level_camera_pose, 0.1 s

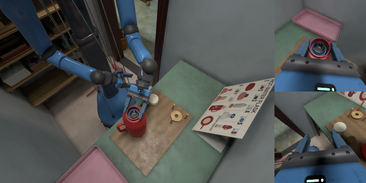R -71 695 485, 77 57 28, 34 0 -94, 72. L -53 586 227, -34 52 -78, -92 0 40, 67. Base. Camera 867, -5 86 50, 100 6 0
R482674371577557528534500406072 L487647307466552422408500540067 B500500500

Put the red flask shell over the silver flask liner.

L487647307466552422408500540086
